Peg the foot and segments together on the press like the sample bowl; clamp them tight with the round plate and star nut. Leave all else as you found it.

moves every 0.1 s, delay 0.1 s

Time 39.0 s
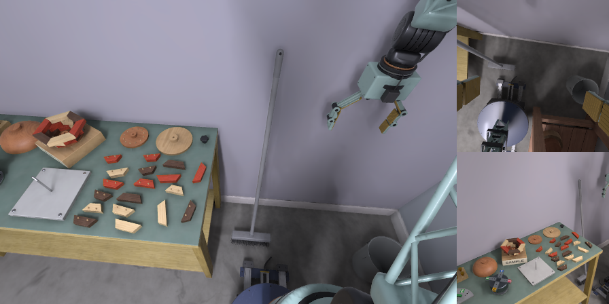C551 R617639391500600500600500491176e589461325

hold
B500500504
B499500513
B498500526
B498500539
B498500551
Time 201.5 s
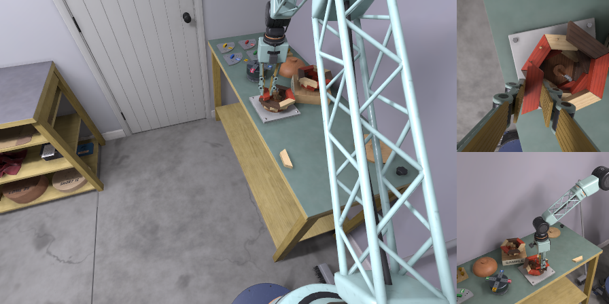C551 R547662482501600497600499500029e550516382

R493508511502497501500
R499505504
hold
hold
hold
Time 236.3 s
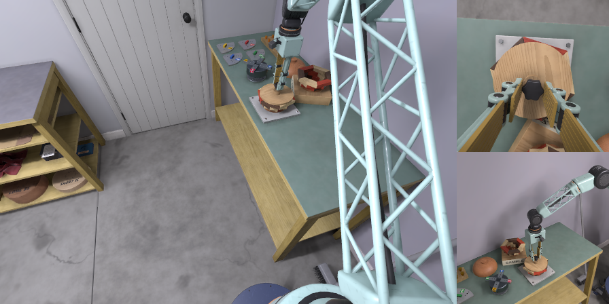C551 R563655488500600500493500600039e559517383

R500502500500540500500
R500502500500540500500
R499502500500540500500
R499502500500540500500
R500502500500540500500
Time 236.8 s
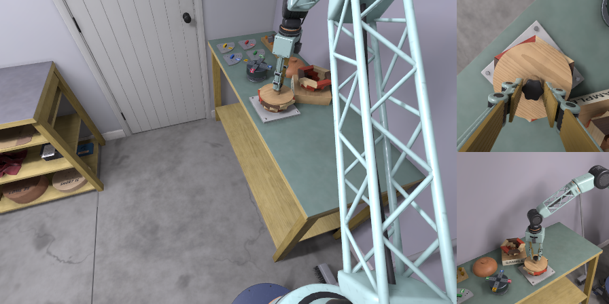C551 R563655488500600500564500577039e559517383

R500502500500540500500
R500502500500540500500
R499502500500540500500
R499502500500540500500
R500502500500540500500
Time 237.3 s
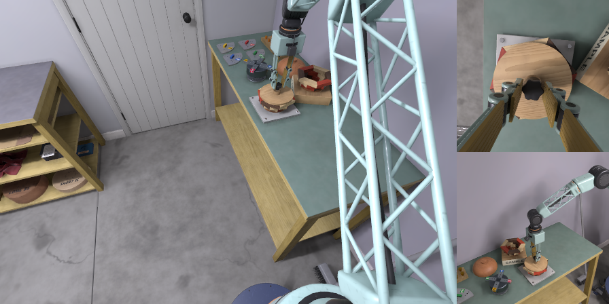C551 R563655488500600500598500518039e559517383

R500502500500541500500
R500502500500540500500
R499502500500540500500
R499502500500540500500
R500502500500540500500
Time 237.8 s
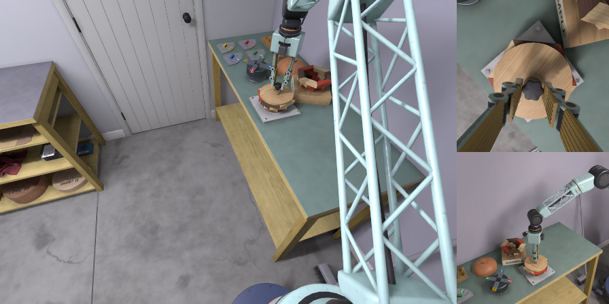C551 R563655488500600500583500445039e559517383

R500502500500540500500
R500502500500540500500
R499502500500540500500
R499502500500540500500
R499502500500540500500
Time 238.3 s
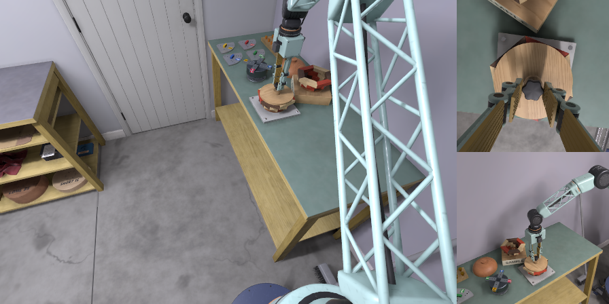C551 R563655488500600500522500402039e559517383

R500502500500540500500
R500502500500540500500
R500502500500540500500
R499502500500540500500
R499502500500540500500
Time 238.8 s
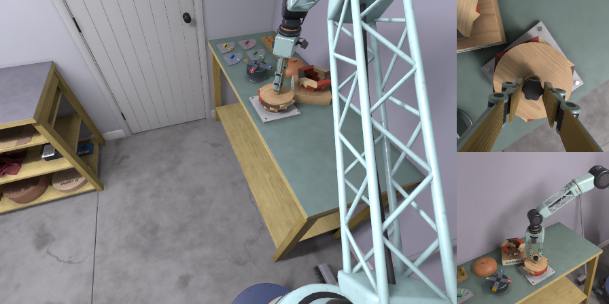C551 R563655488500600500442500419039e559517383

R499502500500540500500
R500502500500539500500
R500502500500531500500
R500502500500520500500
R499502500500510500500
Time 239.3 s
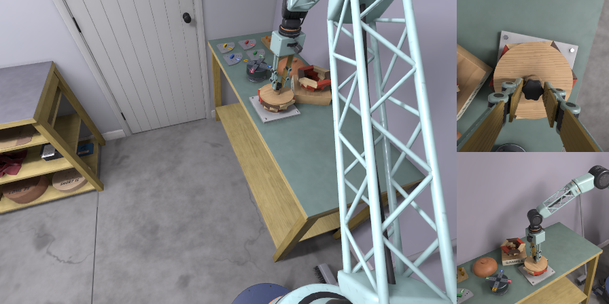C551 R563655488500600500404500472039e559517383

R499502500500504500500
hold
hold
R500500500
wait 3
R500500500500500500511
hold
hold
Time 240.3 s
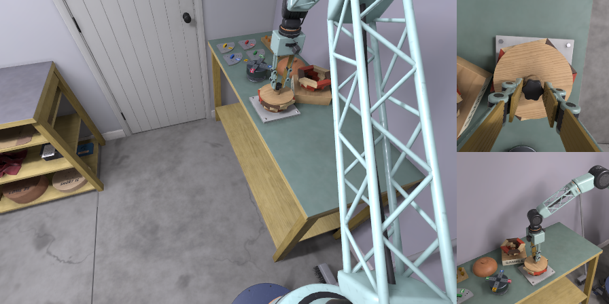C551 R563655488500600500403500477039e559517383

hold
hold
hold
R500500500500499500500
R500500500500494500500
R500500500500486500500
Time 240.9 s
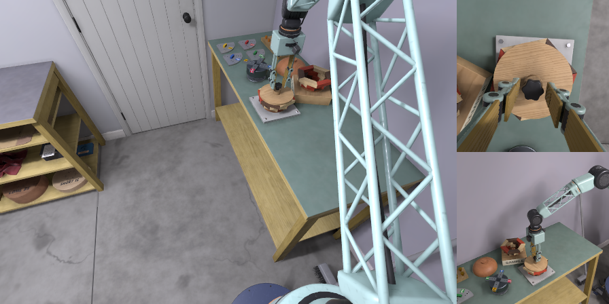C551 R563655488500600500403500477050e559517383

R500500500500474500500
R500500500500465500500
R499500500500461500500
R500500500500461500500
R500500500500460500500
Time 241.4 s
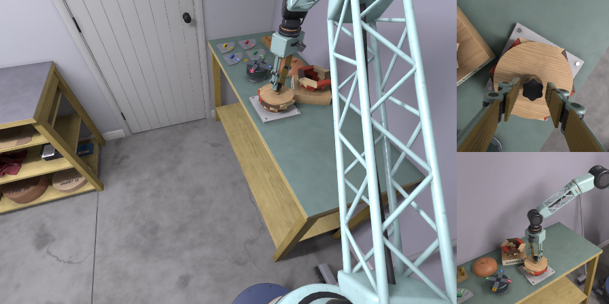C551 R563655488500600500427500431050e559517383

R500501500500460500500
R500500500499461500500
R500500500499461500500
R500500500500461500500
R500500500500461500500
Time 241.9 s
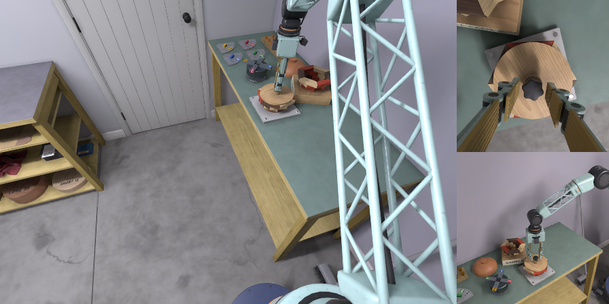C551 R563656488500600500503499400050e559517383

R500500500500461500500
R500501500500461500500
R500500500500461500500
R500499500500461500500
R500500500500460500500
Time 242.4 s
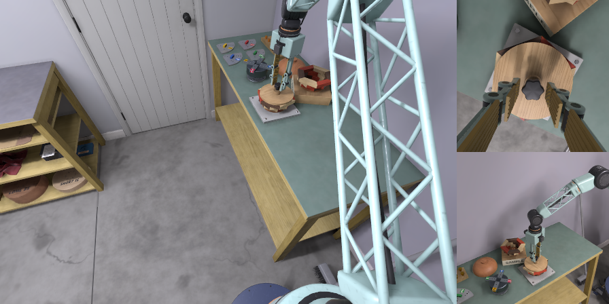C551 R563656488501600500566500425050e559517383

R500500500499460500500
R500500500499461500500
R500500500500461500500
R500500500500461500500
R500500500500461500500
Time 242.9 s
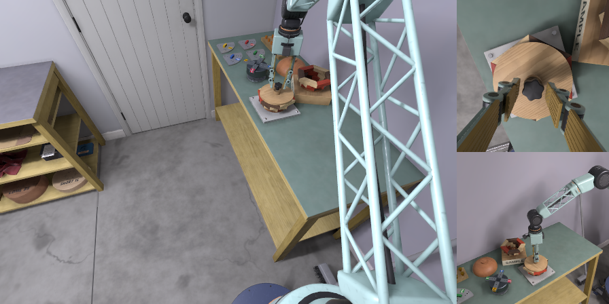C551 R563655488501600500600499500050e559517383

R500501500500461500500
R500499500500461500500
R500500500500461500500
R500500500499461500500
R500500500500461500500
